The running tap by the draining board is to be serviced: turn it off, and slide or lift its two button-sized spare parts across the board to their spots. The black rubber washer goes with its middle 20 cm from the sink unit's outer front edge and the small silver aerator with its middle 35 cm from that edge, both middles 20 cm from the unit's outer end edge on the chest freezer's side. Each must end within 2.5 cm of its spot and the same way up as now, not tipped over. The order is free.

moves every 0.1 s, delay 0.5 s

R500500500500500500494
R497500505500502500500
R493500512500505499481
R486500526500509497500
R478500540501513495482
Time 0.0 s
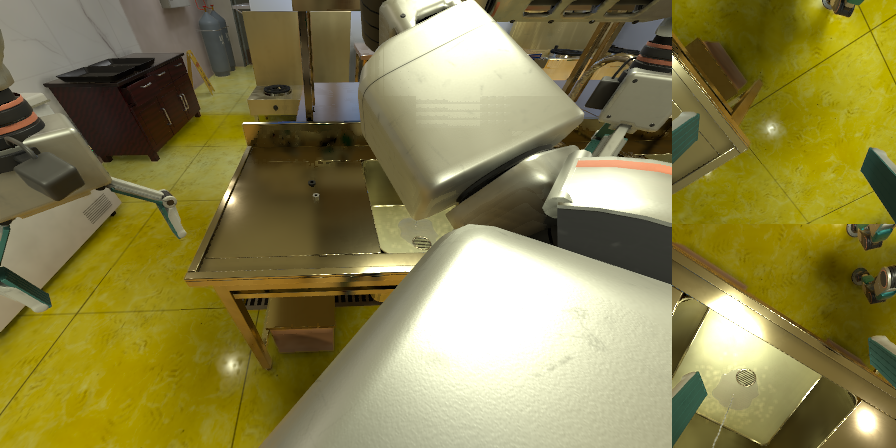C544 R603564339500600499431500427144e521504357 L428568303500600500431500428144e386509230

R472501552502516493500
R468502560504517491480
R468504564506516489500
R468505566507514488481
R469507568508511486500
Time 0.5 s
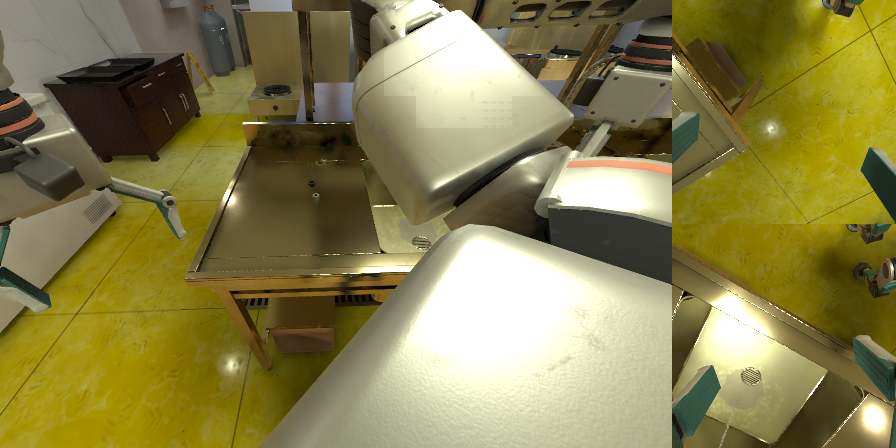C544 R601564342501600499428500431124e518507357 L428568303500600500431500428144e386509230

R470508569509509485481
R471510569510507484500
R473512570511505483481
R474514570511503482500
R476515571512501481481
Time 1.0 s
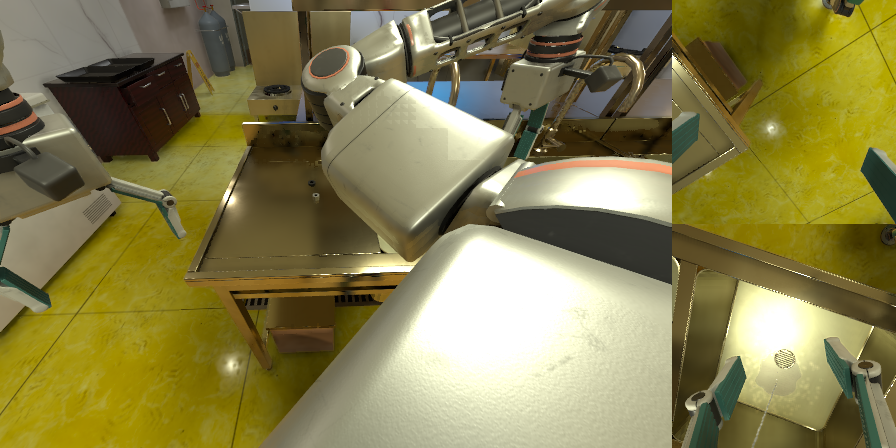C544 R590564365515599502416514448078e502530357 L428568303500600500431500428144e386509230

R478516571512499481500
R480517571512497480481
R483519571511495479500
R485521572511493479486
R488523572510490479500
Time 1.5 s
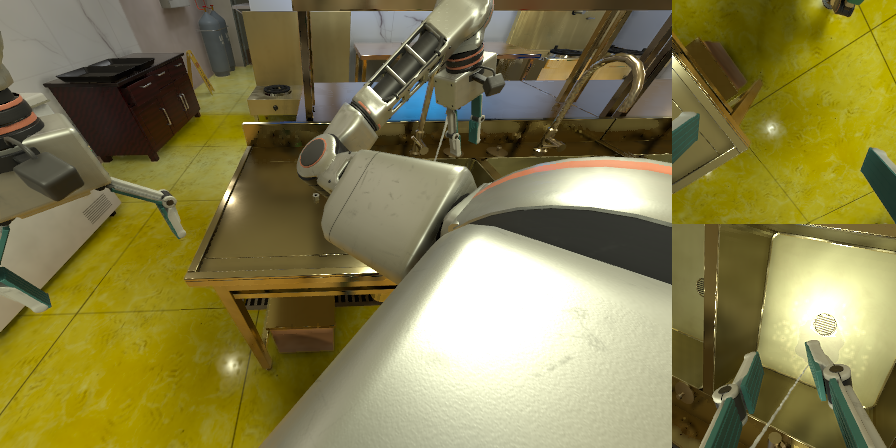C544 R579568393538592511417539460043e497562354 L428568303500600500431500428144e386509230

R491525572509488479500
R496527571508486480500e577521507
R501529570506484481500
R507532568504482483500
R513533566502480485500
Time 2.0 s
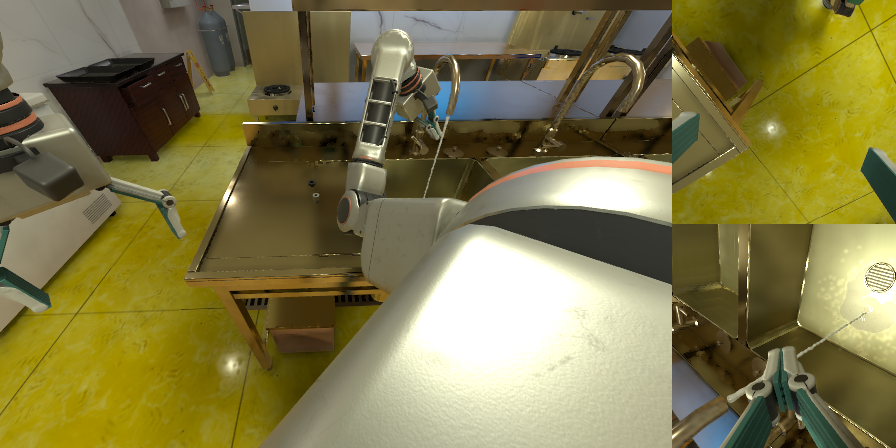C544 R571576424564572526436569466000e515590352 L428568303500600500431500428144e386509230

R519532560500481488500
R523529552499483492500
R525525543499487495500
R525521534e518493504
R517517527
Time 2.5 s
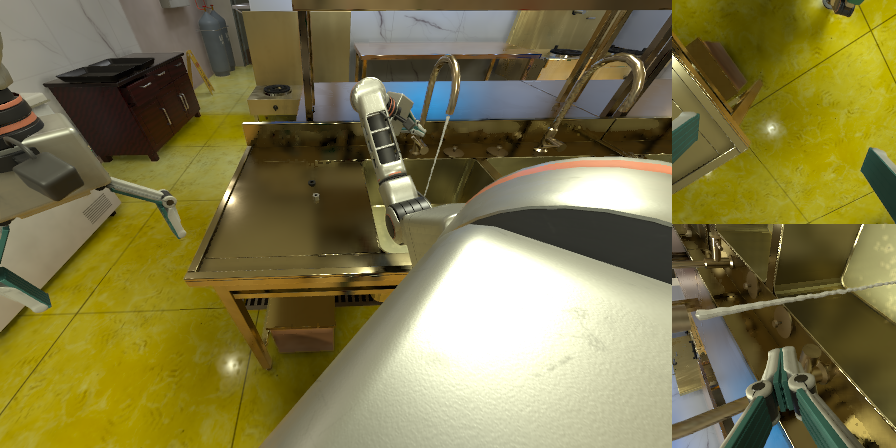C544 R571588451575551543464585462000e543598355 L428568303500600500431500428144e386509230

R506511521
R494509516
R488508513
R485511511
R484515510
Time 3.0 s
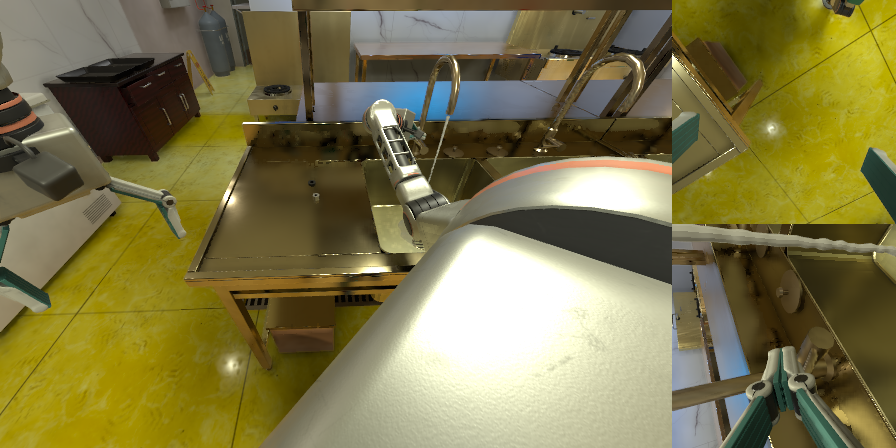C544 R581600470571544554480587455000e553597356 L428568303500600500431500428144e386509230

R485517509
R487517507
R490515506
R493515505
R494514505
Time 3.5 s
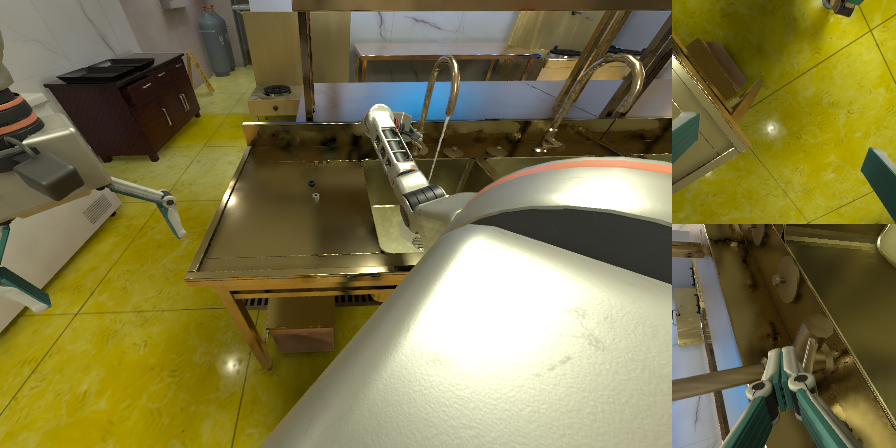C543 R579604476571544555480587456000e551593359 L428568303500600500431500428144e386509230

R495514504
R496513503
hold
hold
hold
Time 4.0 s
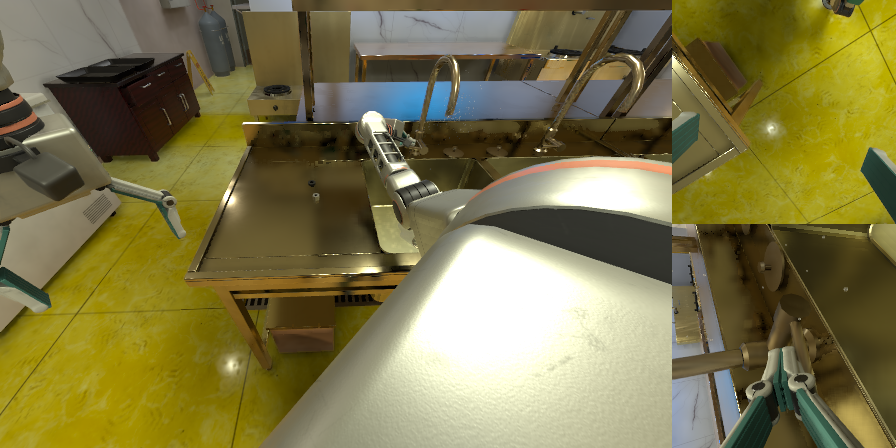C544 R575610478571544556481588456000e547590360 L428568303500600500431500428144e386509230

R498506500
R497500496
R495492491499499502500
R492483486498498502500e509514492
R491477483497496501500
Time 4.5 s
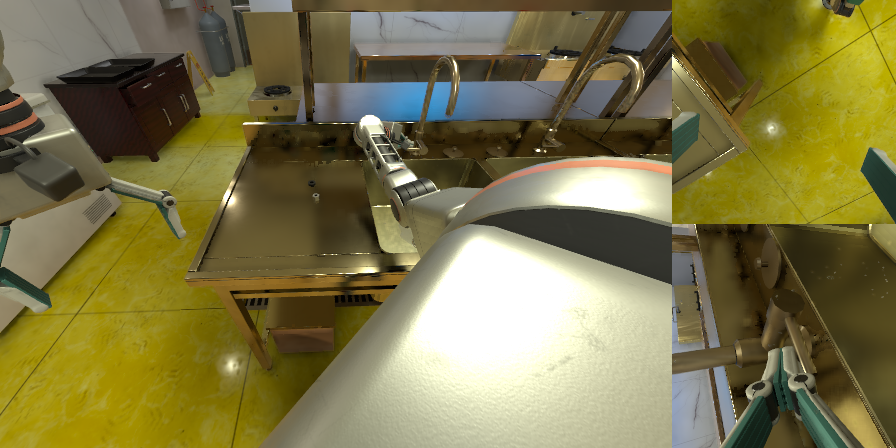C543 R574612479571543556482588456000e545589361 L428568303500600500431500428144e386509230

R494477487495492500500
R496485491493489500500
R496491494491485499500
R495493496489482499510
R492493495488481499507
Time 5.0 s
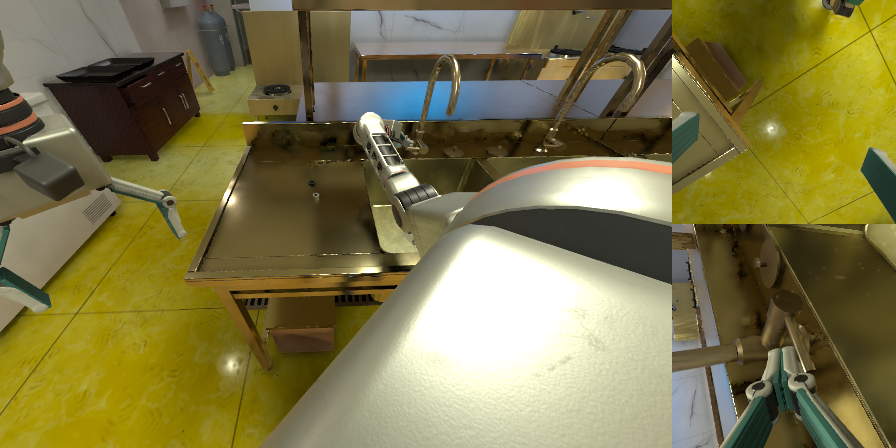C544 R572609476569545556481587455000e547592359 L428568303500600500431500428144e386509230

R490491493488480499509e518504496
R486490491488479498500e519502497
R484489490487478498508
R480488488487478498500
R476487486487478497506
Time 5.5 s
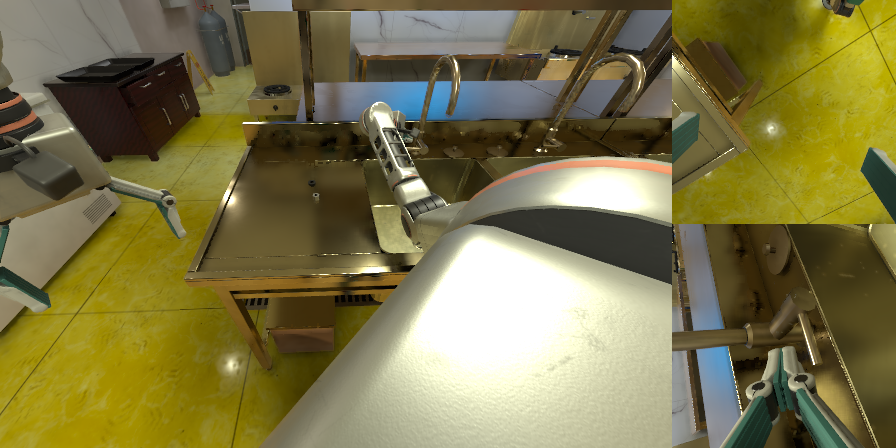C544 R570604473559551563491581442000e552597356 L428568303500600500431500428144e386509230

R470486483487479496500
R464486481487479495508e511489506
R458487479487479495500e509486508
R452489477486479494508e506484510
R446492475486479493500e500483511
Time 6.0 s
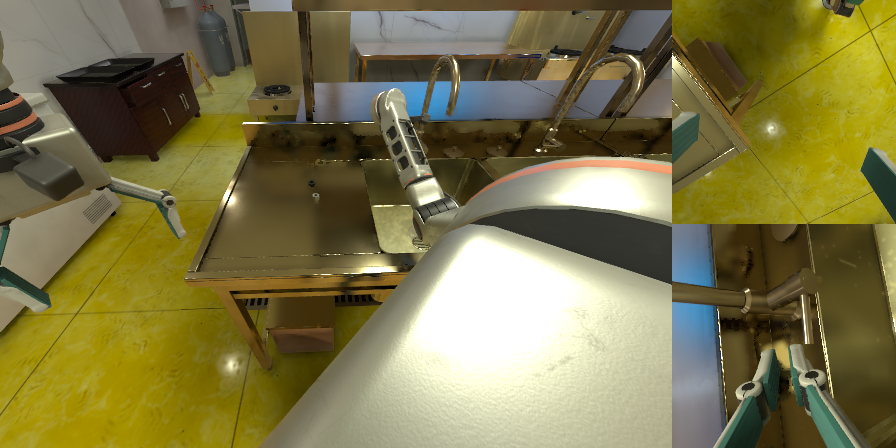C544 R564599469541562567511570429016e559598354 L428568303500600500431500428144e386509230

R441495473486480493510e495482512
R437499473487480492500e490482512
R434504473487481492508e484483512
R432509473486481491500
R431514474486481491500
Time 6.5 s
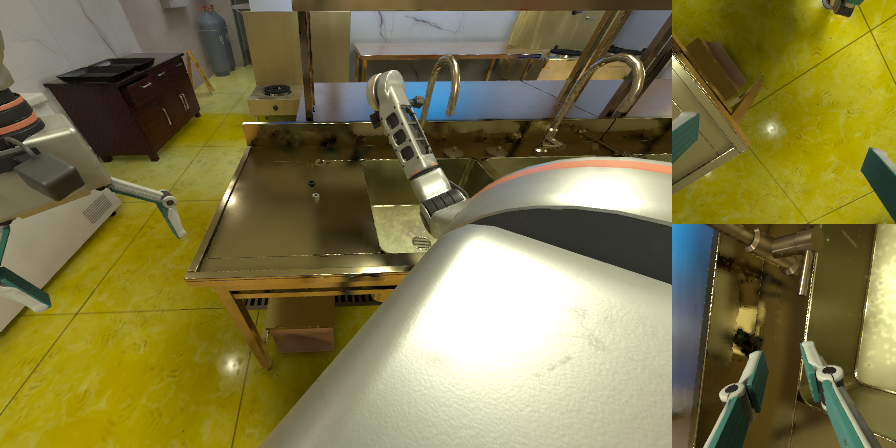C544 R550595463527571565534556425034e563595356 L428568303500600500431500428144e386509230

R431518476486481491500
R432522477486481491500
R434525478485481491500e458489503
R436528479485481491500e456489501
R440528482486482492500
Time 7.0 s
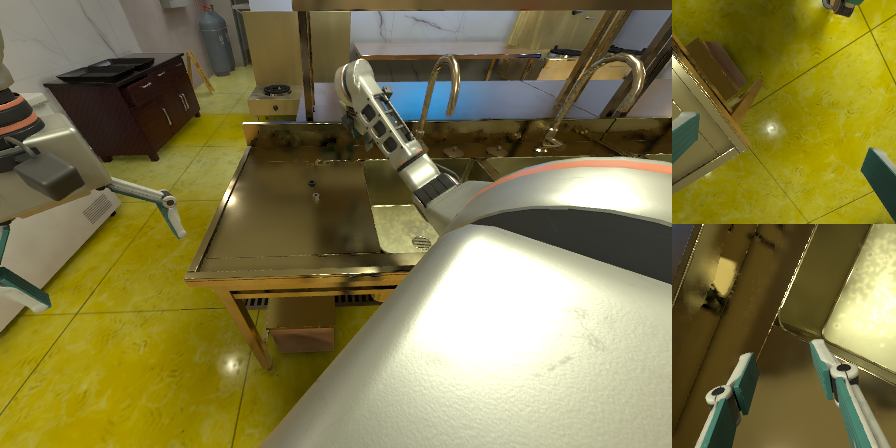C544 R522595451518581556562535430052e559588361 L428568303500600500431500428144e386509230

R446527484488484493500e451495493
R457522487490487494500e457497492
R469517490493491496500
R482510494496495498500
hold
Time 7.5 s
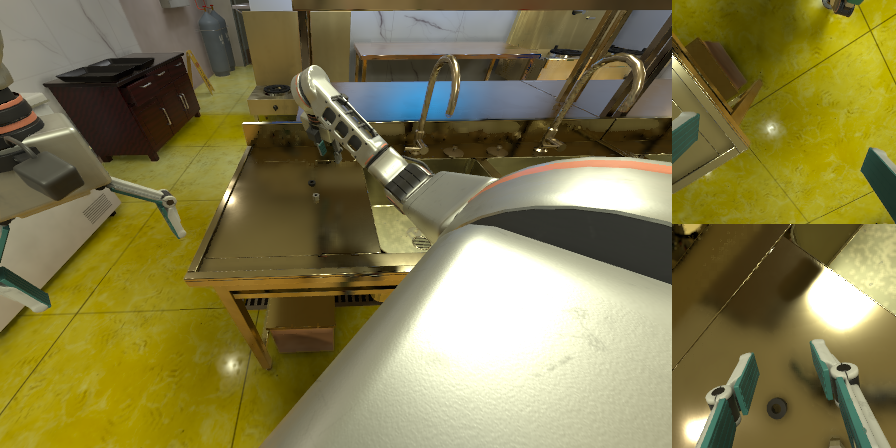C544 R495604443516589543582512444052e543583364 L428568303500600500431500428144e386509230

hold
R500500500500499500500
hold
hold
hold
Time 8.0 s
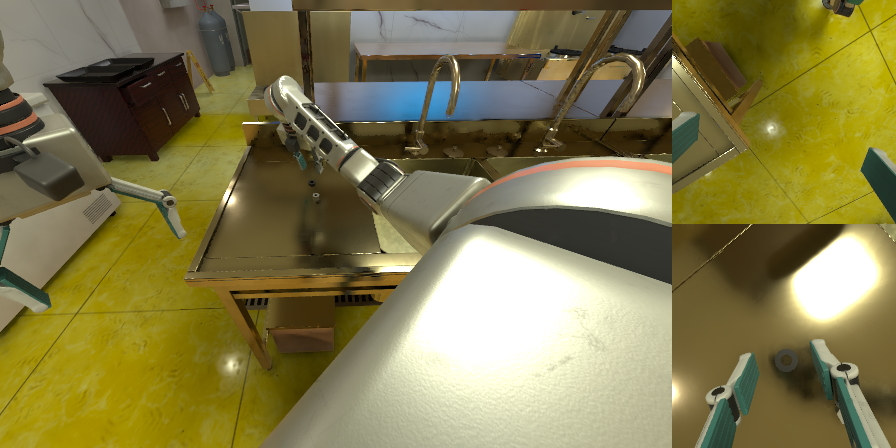C544 R481612438517593534590500455052e527581361 L428568303500600500431500428144e386509230

R500508501
R500517502
R500526502
R500530502
R500526502e494516490
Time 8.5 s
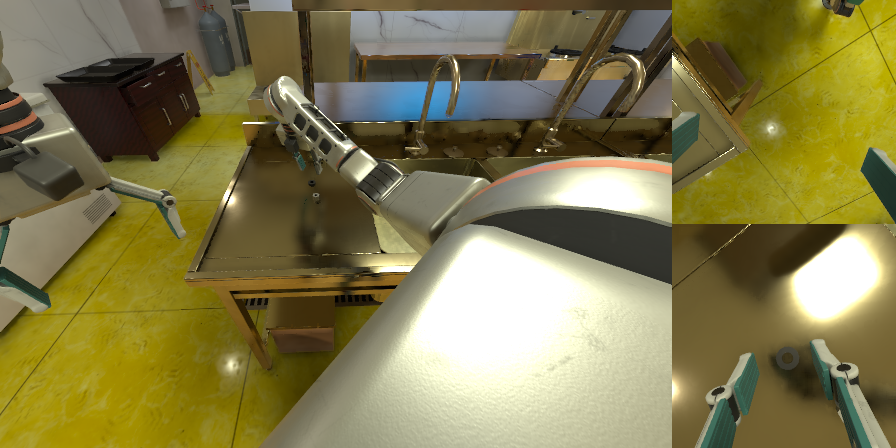C544 R480612438517593534590500456052e526581361 L428568303500600500431500428144e386509230

R501521501e493514490
R500512501
R501507500
hold
R500501500500500500469
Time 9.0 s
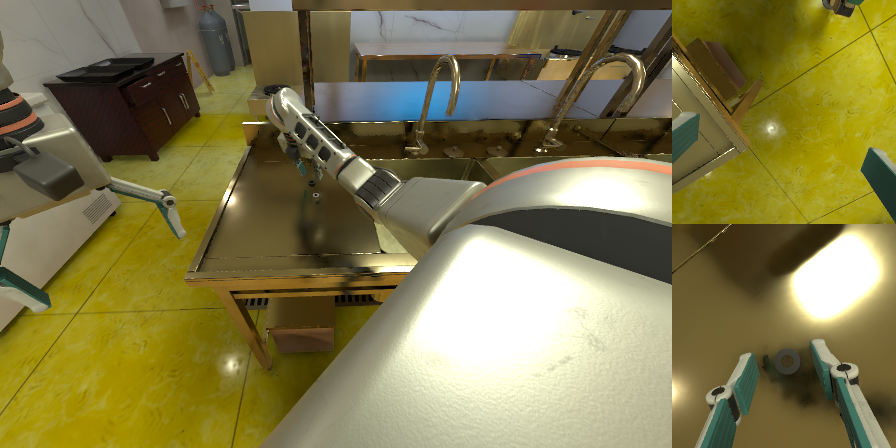C544 R481620439517593534590500456052e525584359 L428568303500600500431500428144e386509230

hold
hold
hold
hold
hold
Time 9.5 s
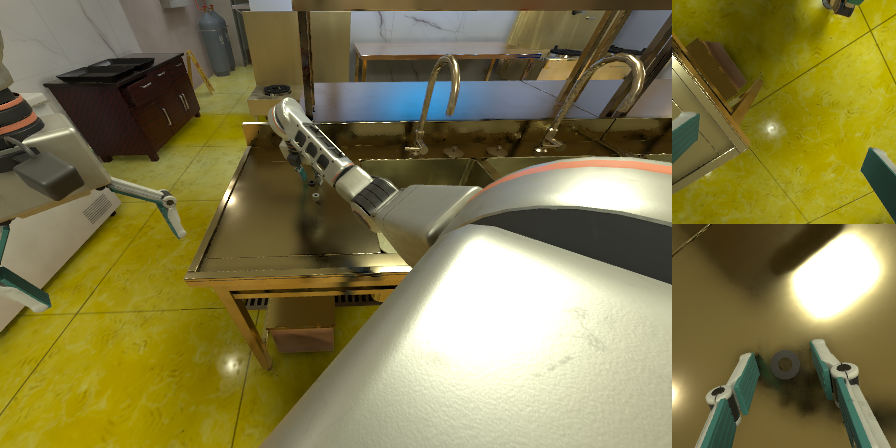C544 R481624439516593534590500456052e523588357 L428568303500600500431500428144e386509230

R500499500500500500493
R500496500500500500504
R500492500
R500490500
R500489500
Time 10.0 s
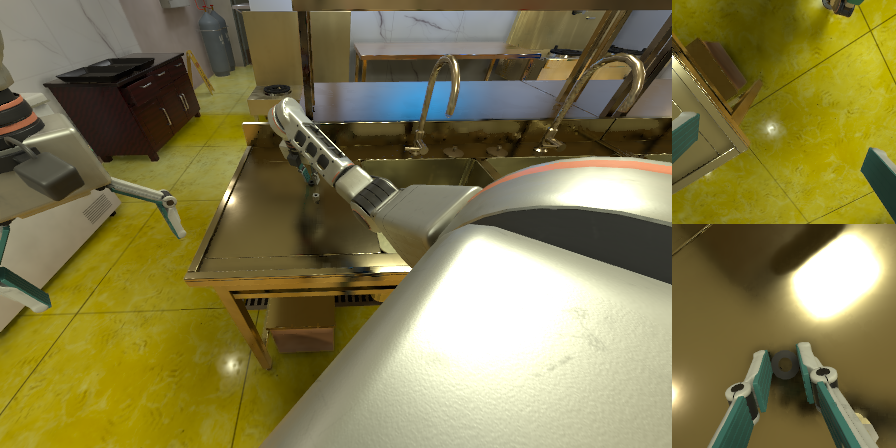C544 R481624439516593534590500456026e523588357 L428568303500600500431500428144e386509230

hold
hold
hold
hold
R497498492500498500500
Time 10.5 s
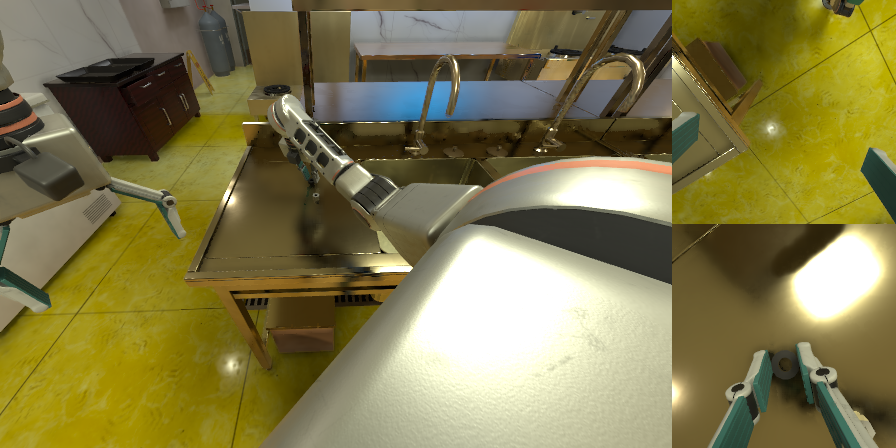C544 R481622439516593534590500456026e523587357 L428568303500600500431500428144e386509230

R494495484500495500500
R488493471500490500500
R484491460500485500500e521513499
R479492448500481500500e524513499
R476494441499479499500e523512499
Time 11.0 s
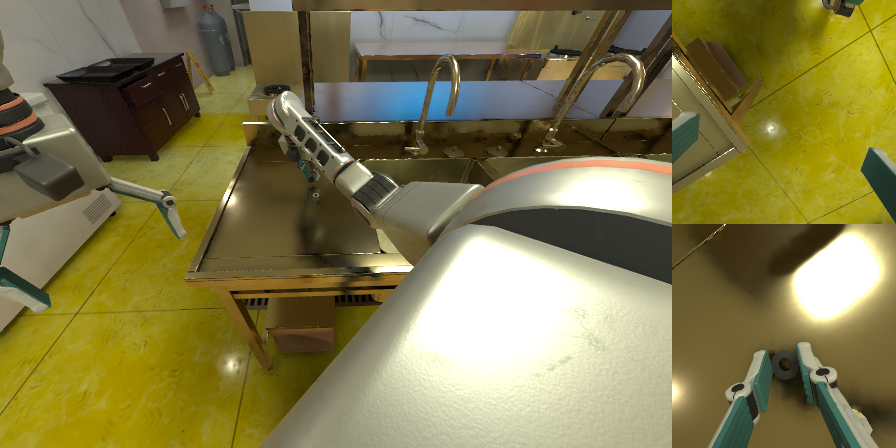C544 R481621439516593534590500457026e523586358 L428568303500600500431500428144e386509230

R474498436499478499500e519512497
R473502435498477499500e515512496
R473504435498477500500
R474506436498477500500
R476506441499479500500
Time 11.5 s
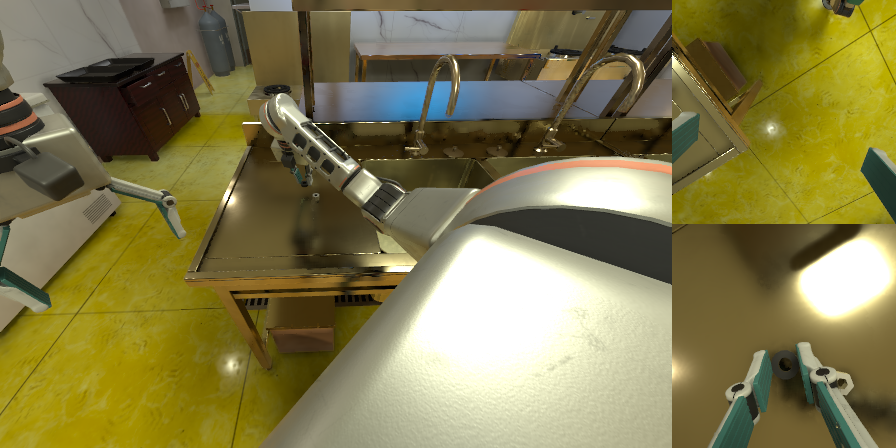C544 R475617426510592538596501472026e530591357 L428568303500600500431500428144e386509230

R479507449499482500500
R485510461499487500500
R490514474499491500500
R494515486
R497514494
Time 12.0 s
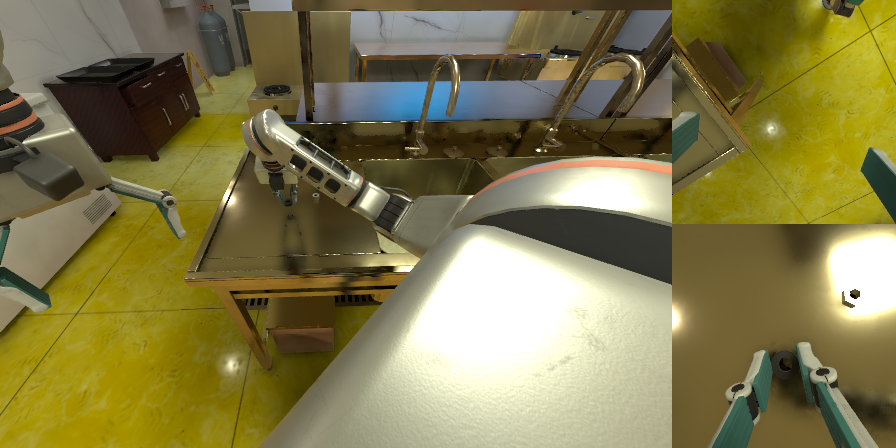C544 R464618401499592538600500503026e536596355 L428568303500600500431500428144e386509230

R499509498
R500505500500500500518
hold
hold
hold
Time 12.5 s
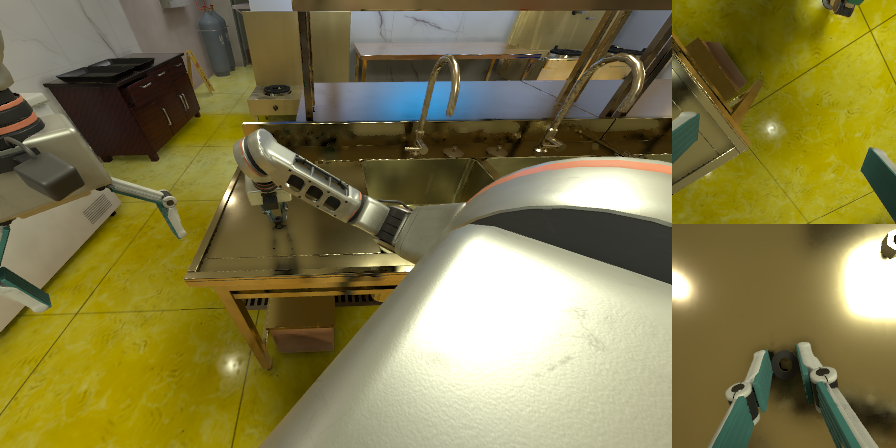C544 R458622388493593537598500519026e536602351 L428568303500600500431500428144e386509230

hold
hold
R500492500
R500484500
R502472502500503500500
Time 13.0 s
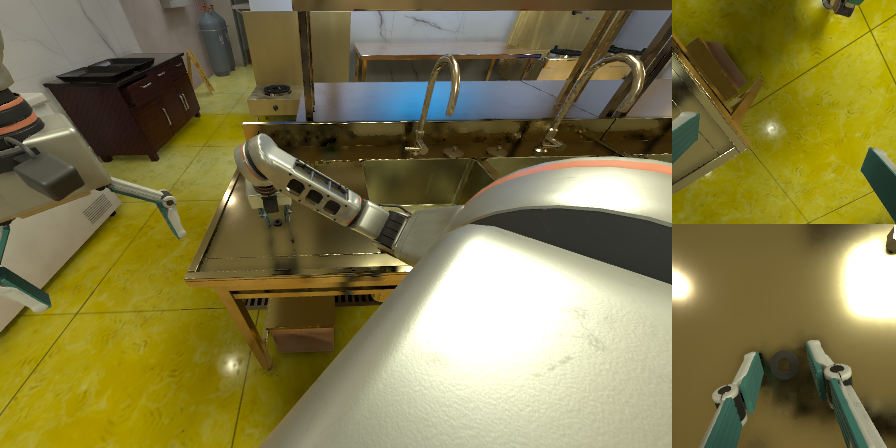C544 R458624388493593537598500519044e536603350 L428568303500600500431500428144e386509230

R504467504499506500500
R510468511498509500500
R517476518498512500503
R527488529497514500503
R535496538497515500500e519489510
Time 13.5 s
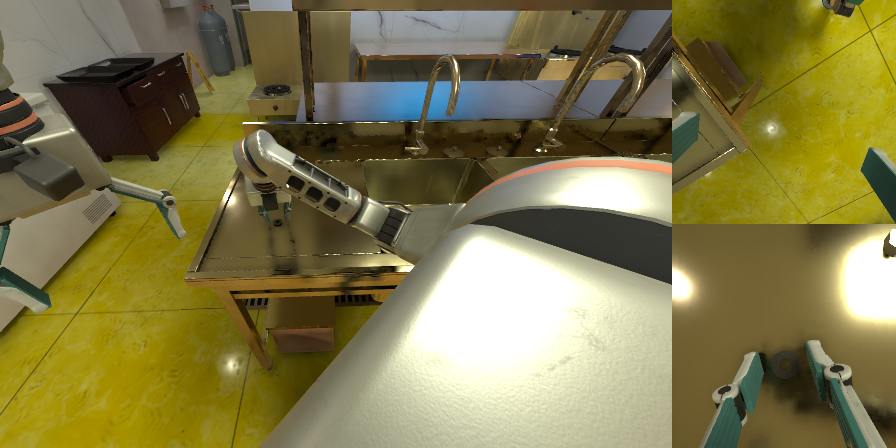C544 R458621388493593537598500519044e536602351 L428568303500600500431500428144e386509230

R541502545497516500500e521494507
R543504548497517500500e520496505
R542505546498516500500e517497503
R538504542498515500500e513498502
R530503533499512500500
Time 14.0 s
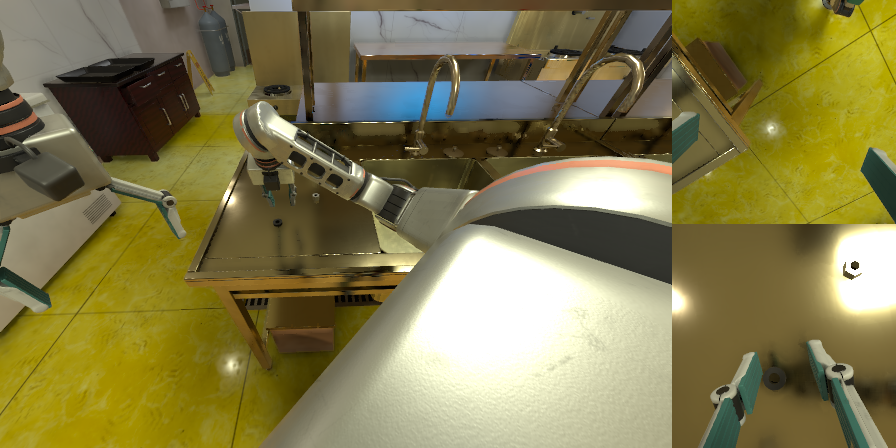C544 R463612393497593536600501507046e537592358 L428568303500600500431500428144e386509230

R522502524499509500500
R513502514
hold
hold
hold
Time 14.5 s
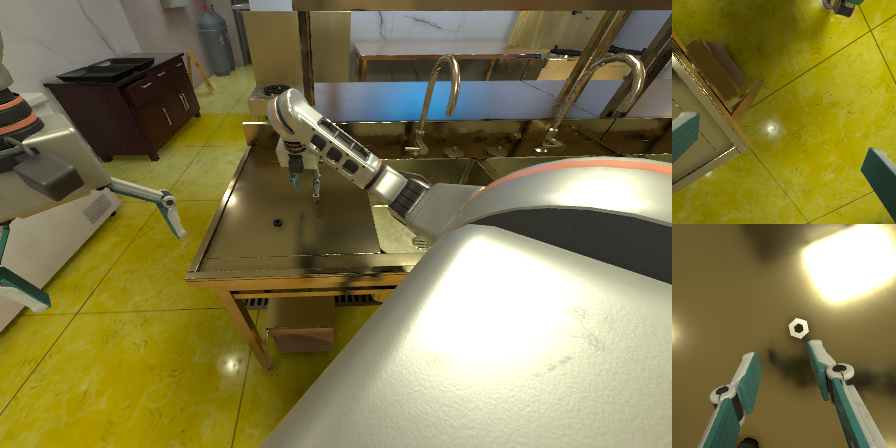C544 R481613412505595531599501483047e545590360 L428568303500600500431500428144e386509230

hold
R500505501
R500511502
R500517503
R500520503
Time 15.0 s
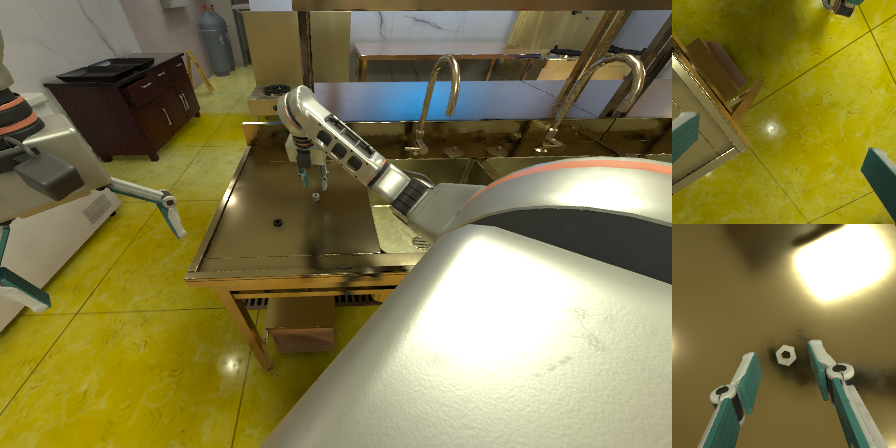C544 R485614416507595530597500477047e546590360 L428568303500600500431500428144e386509230

R499519502
R500517501
R500514500
R500512500
hold
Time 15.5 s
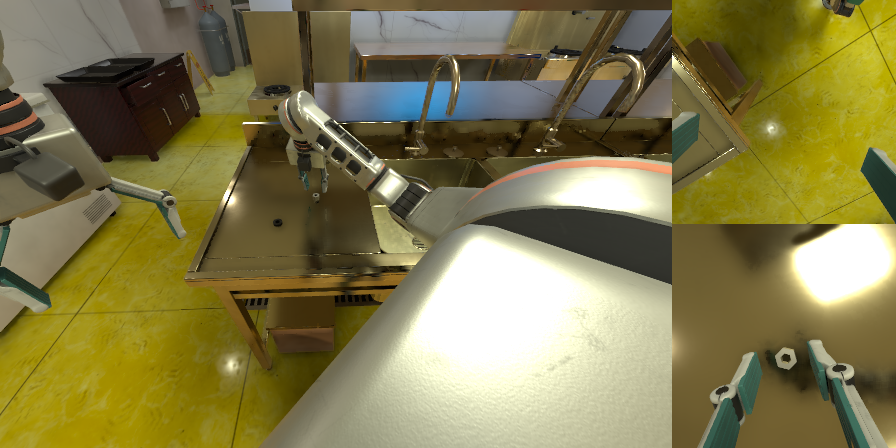C544 R485617417507595530597500477047e545592359 L428568303500600500431500428144e386509230

hold
R500501500
R500501500500500500471
hold
hold
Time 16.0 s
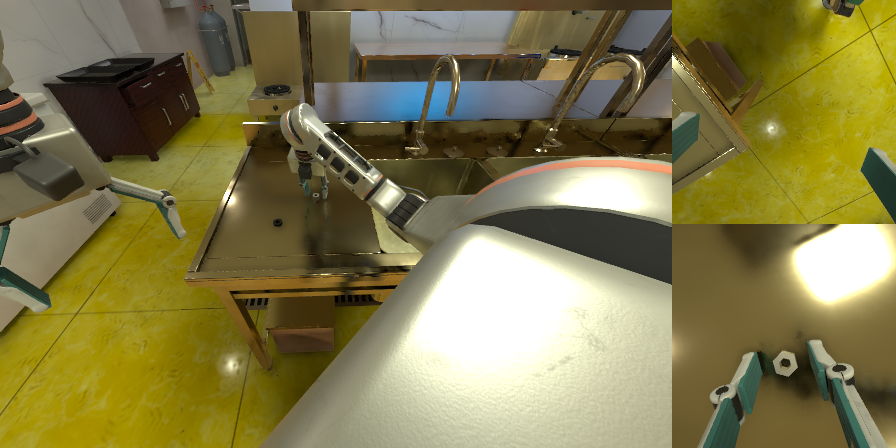C544 R485623417507595530597500477047e544597356 L428568303500600500431500428144e386509230

hold
hold
hold
R500499500500500500493
R500496500500500500504
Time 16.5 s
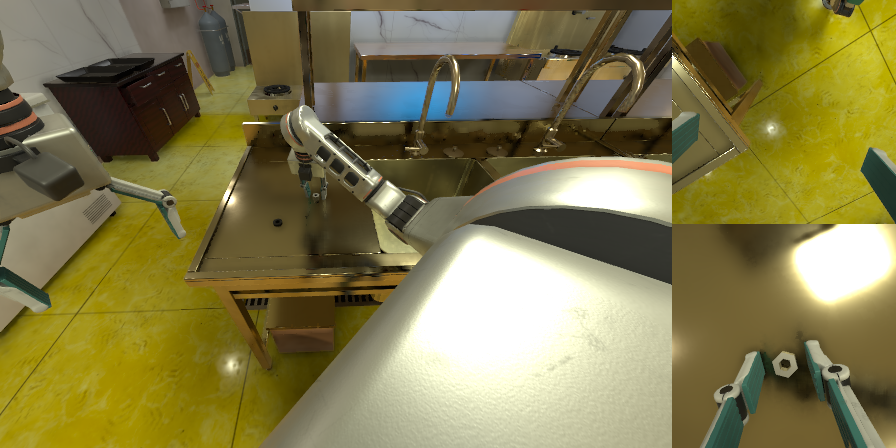C544 R485624417507595530597500477031e544598355 L428568303500600500431500428144e386509230

R500492500
R500489500
R500489500
R500492500
hold
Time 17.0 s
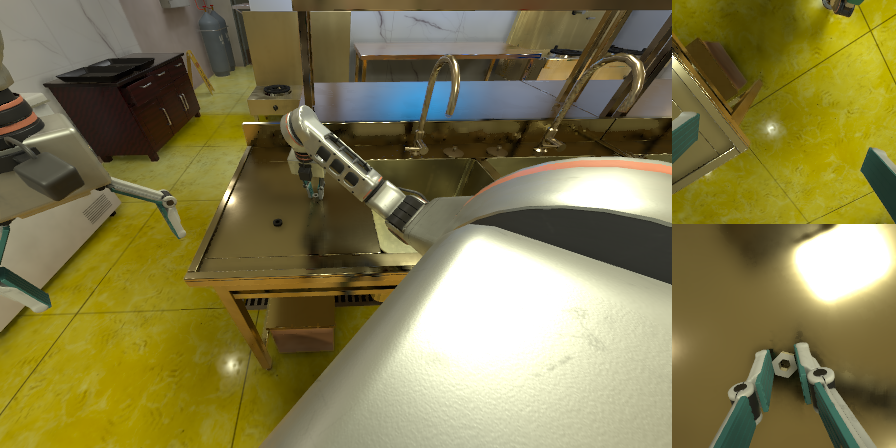C544 R485624417507595530597500477022e544598355 L428568303500600500431500428144e386509230

hold
hold
R491499502
R480499505
R463498509
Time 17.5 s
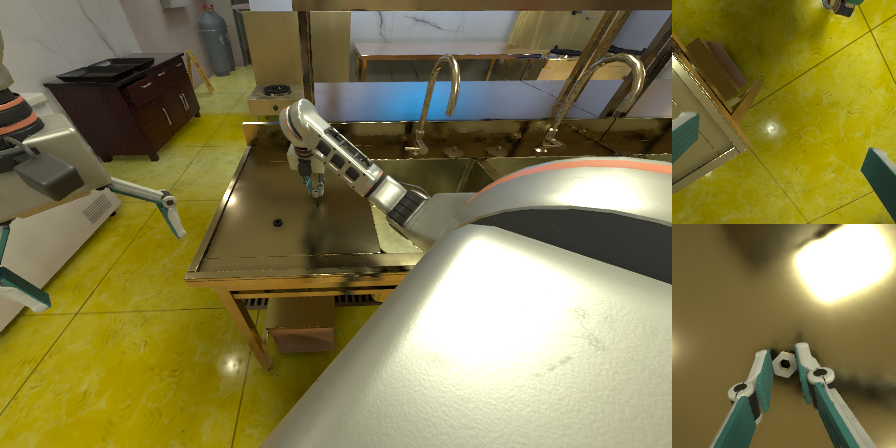C544 R485620417507595530597500477022e544595357 L428568303500600500431500428144e386509230

R451497514e447486498
R442497515e438482495
R441497516e437479492
R450502512
R463508509
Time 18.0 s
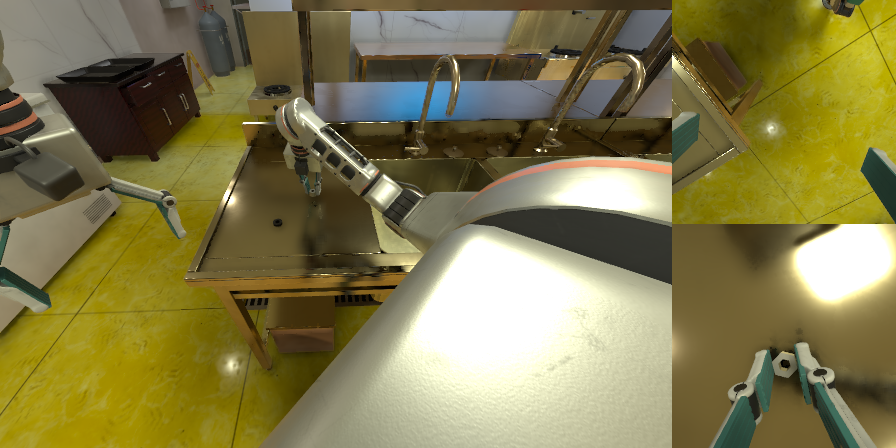C544 R483620418507595530597500477022e542595357 L428568303500600500431500428144e386509230

R479512505
R490513503
R496510501
R499506501501500500517
hold
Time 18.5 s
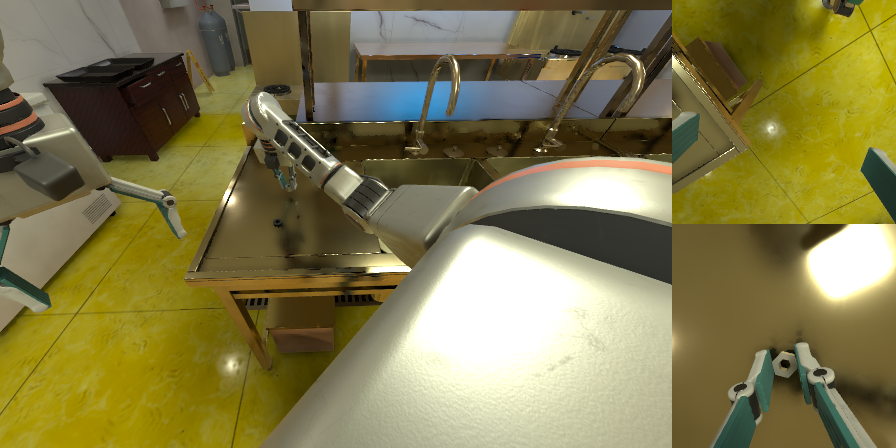C544 R463619424508595529597499477022e519587355 L428568303500600500431500428144e386509230

R500501500500500500500
hold
hold
hold
R500492500
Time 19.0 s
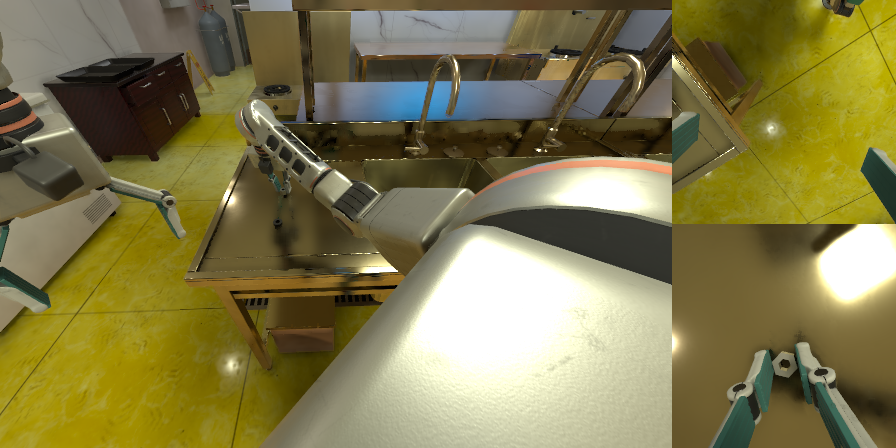C544 R457624425507595530597500477032e513587353 L428568303500600500431500428144e386509230

R500482500500500500522
R500467498
R501457495500500500540
R501451489500500500536
R501452484500500500522e512475517
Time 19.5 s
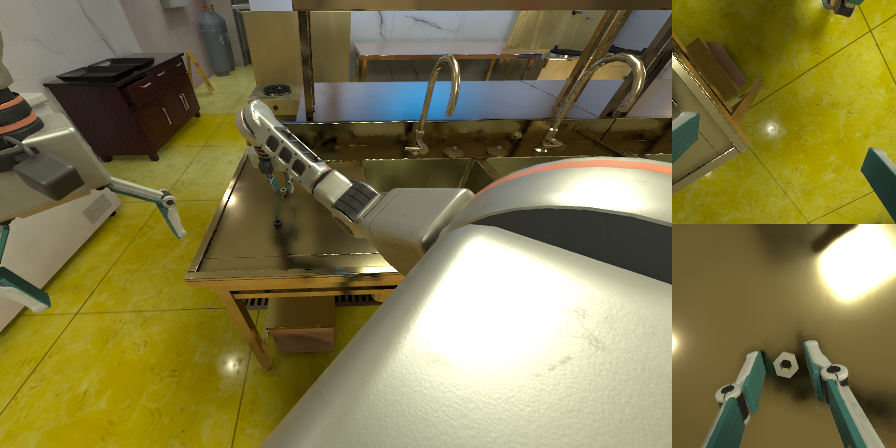C544 R457624425507595530597500477040e513588352 L428568303500600500431500428144e386509230

R501461483
R501472486
R501484491
hold
hold
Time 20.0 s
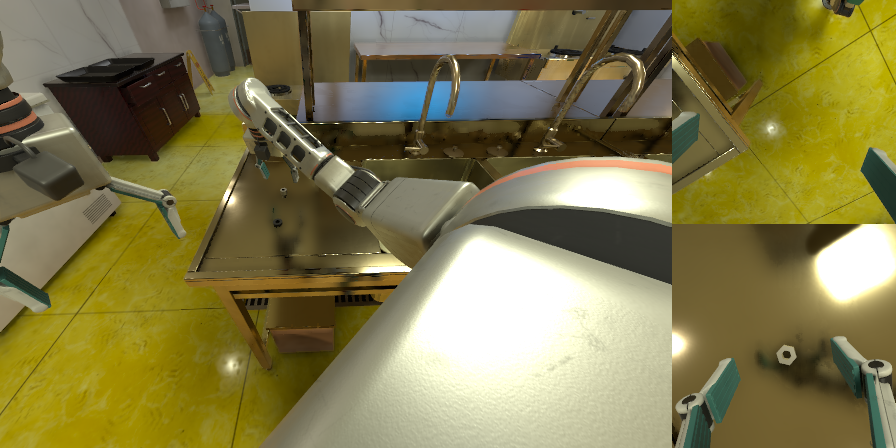C544 R457612424507595531597500477089e514582356 L428568303500600500431500428144e386509230

hold
hold
hold
hold
hold
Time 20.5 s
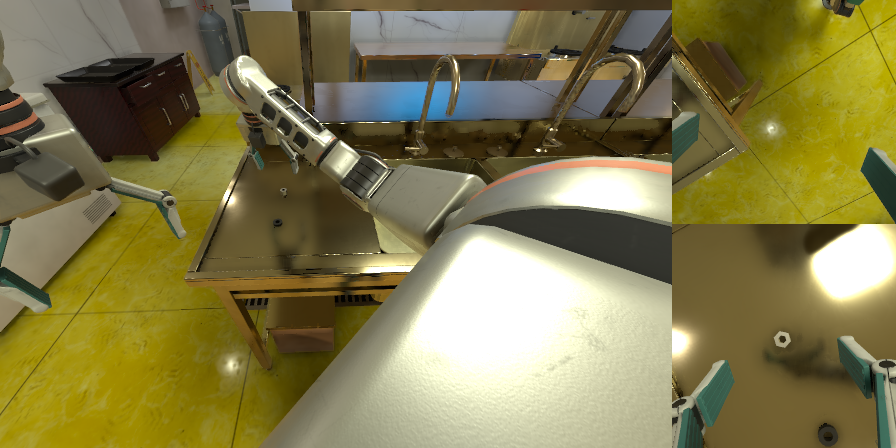C544 R457600419507595531597500477100e517576360 L428568303500600500431500428144e386509230

hold
hold
hold
hold
hold
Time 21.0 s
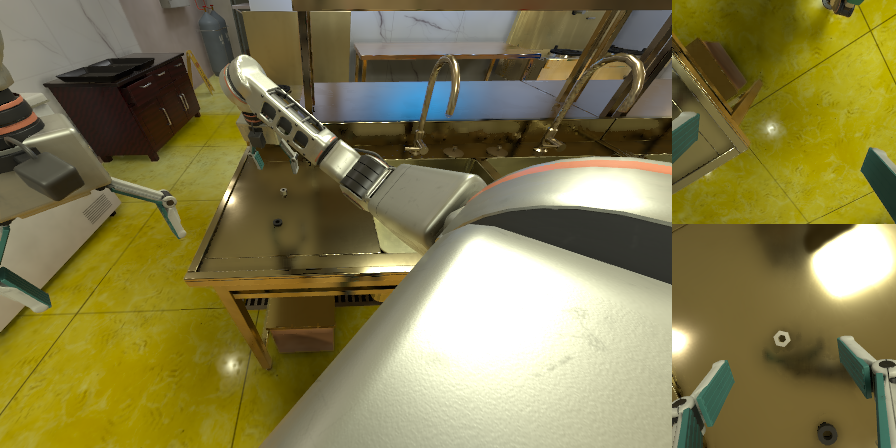C544 R457600419507595531597500477100e517576360 L428568303500600500431500428144e386509230

hold
hold
hold
hold
hold
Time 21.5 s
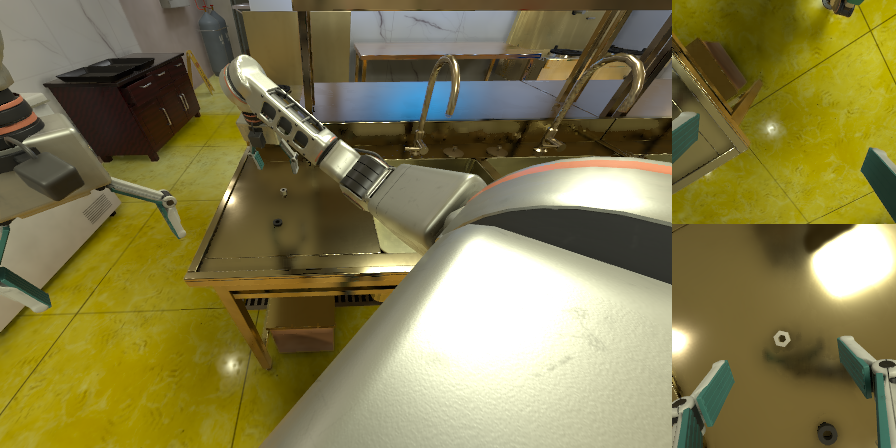C544 R457600419507595531597500477100e517576360 L428568303500600500431500428144e386509230

hold
hold
hold
hold
hold
